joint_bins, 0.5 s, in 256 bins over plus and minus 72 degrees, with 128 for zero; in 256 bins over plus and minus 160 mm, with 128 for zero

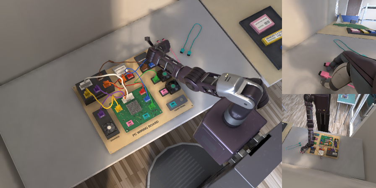R joints 41 -2 -7 36 -50 -70 142, 622 -255 12, 57 -19 -80, -30 -95 1, 12, tips 13 22 104, 13 56 105, 5 36 63, -8 34 55, -17 33 50. Torso joints 738. Base. Camera -14 502 1583, 28 -29 -92, -66 -75 3

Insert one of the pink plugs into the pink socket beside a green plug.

128 128 128 127 128 128 128 11 128 133 129 128 125 128 128 128 128 128 128 128 128 128 128 128 128 128 128
